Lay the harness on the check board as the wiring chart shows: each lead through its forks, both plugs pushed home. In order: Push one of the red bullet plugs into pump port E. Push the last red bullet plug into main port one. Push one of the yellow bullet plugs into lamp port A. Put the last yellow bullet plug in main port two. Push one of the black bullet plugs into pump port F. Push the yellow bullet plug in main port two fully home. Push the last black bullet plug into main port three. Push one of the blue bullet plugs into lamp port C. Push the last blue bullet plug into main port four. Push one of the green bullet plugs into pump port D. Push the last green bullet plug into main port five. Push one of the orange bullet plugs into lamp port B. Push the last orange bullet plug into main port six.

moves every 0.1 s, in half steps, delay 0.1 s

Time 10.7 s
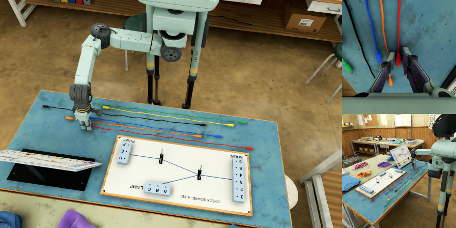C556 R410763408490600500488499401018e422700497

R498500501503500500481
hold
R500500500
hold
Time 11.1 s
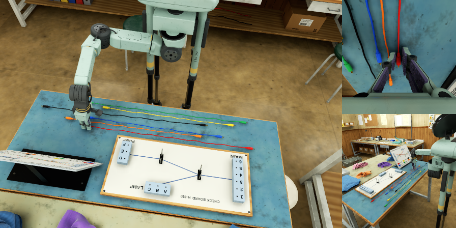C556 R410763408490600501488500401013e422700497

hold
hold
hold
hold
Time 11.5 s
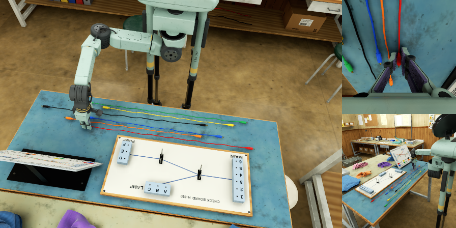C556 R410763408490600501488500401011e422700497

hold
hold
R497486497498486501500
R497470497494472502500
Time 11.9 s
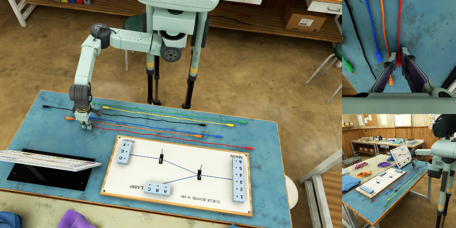C556 R410762408490599501489500401010e422699497

R501458502493458501500
R509456514493446498500
R521462532497440490500
R536468551499440483500
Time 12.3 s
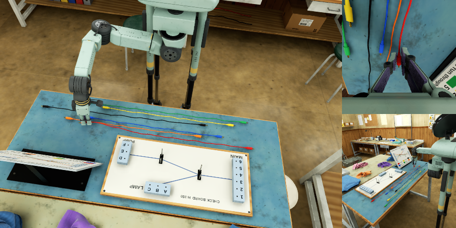C556 R412753410493599493528495404010e422698505

R551474567502446470500
R564478572505454462500
R577474569506462454500
R586468562508472447500
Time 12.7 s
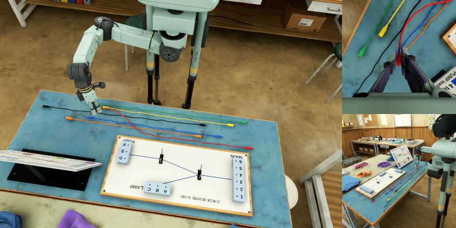C556 R423748423515599495555487417010e423701514

R590458548512484442500e502498509
R587452535515494439500e500494497
R585446519519502438500e496506483
R576448505522510438500e493522475
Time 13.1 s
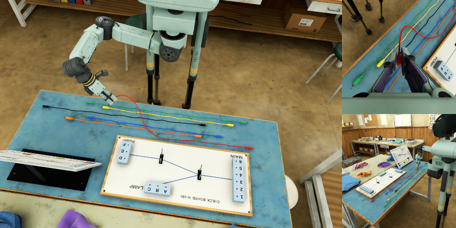C556 R443738433557582506552469421010e423703517

R566446490525516439500e493524472
R558446476527520442500e493526469
R550448460530526442500e492532465
R538452446531530446500e495530471
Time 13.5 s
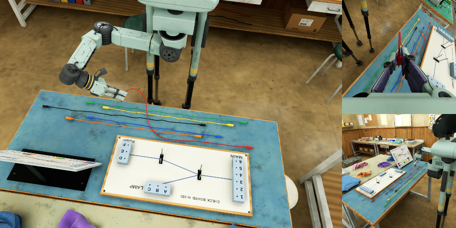C556 R454728429583555509531467411010e422707513

R529458430531534449500e497526477
R521468418529538456500e497538477
R516480402527546463500
R513496392524550473500
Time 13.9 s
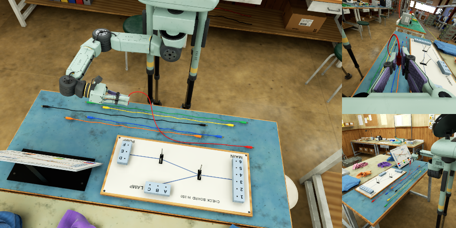C556 R460719412597520490493484402010e421715506

R508512383519552479500e500518490
R502528382514554486500e500514490
R500546382512554490500e501522494
R497560392509550492500e501528492
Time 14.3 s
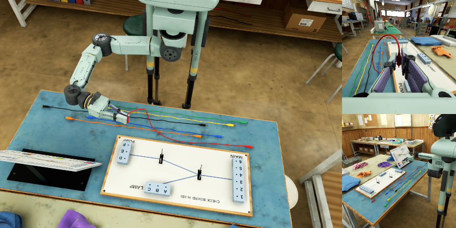C556 R461723390591512461462496408010e421717503

R495572409505544496500
R495576430502534499500
R497572458502522499500
R499560483500512497500
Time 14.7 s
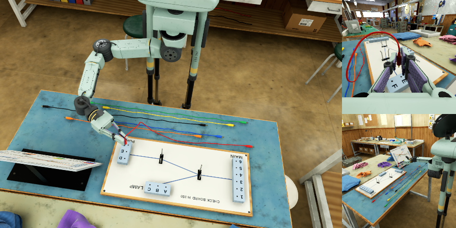C556 R461737373578511439438500421010e421725501

R500540497
R500522503500500500500
hold
R501504502
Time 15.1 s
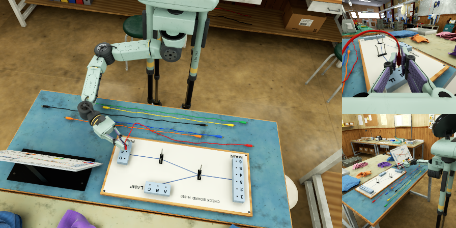C556 R460744372576510436436500423010e422731501

hold
hold
hold
R500506500
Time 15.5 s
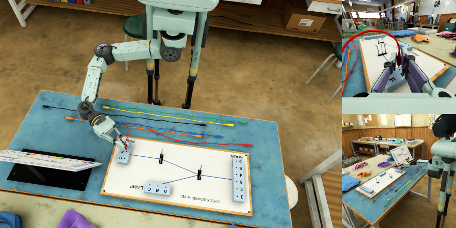C556 R461744373577510436436500423010e422731501

R502512499
R502514499
R499512498
R500512500
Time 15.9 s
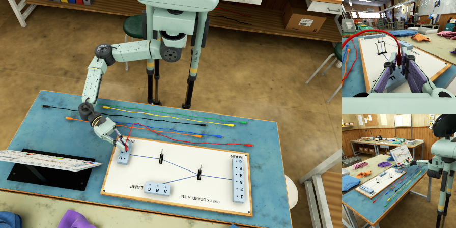C556 R461747372577510437436500423010e422733501

R500512500
R500514500
R500520500e499498496
R501524502
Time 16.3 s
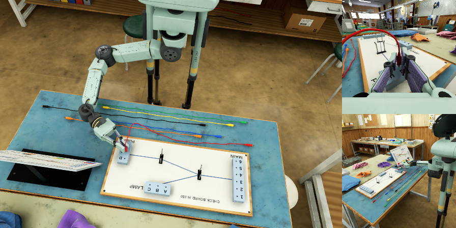C556 R460748372576509436436500423010e423735501

R503526503
R501528502
R501528502
hold
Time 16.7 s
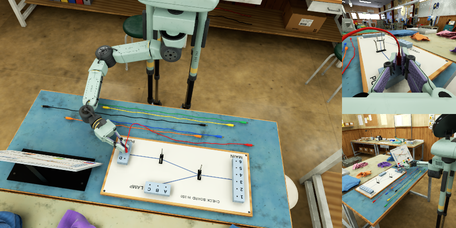C556 R460750372576508436436499423010e423736500

hold
R501510502
R501498502
R501496502
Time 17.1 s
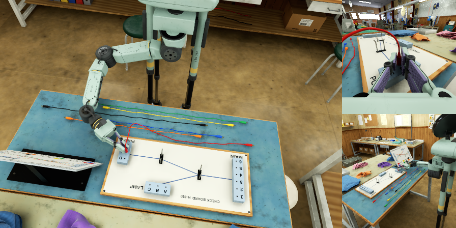C556 R460750372576508436436499423010e423736501

hold
hold
R500498500500500500500
hold
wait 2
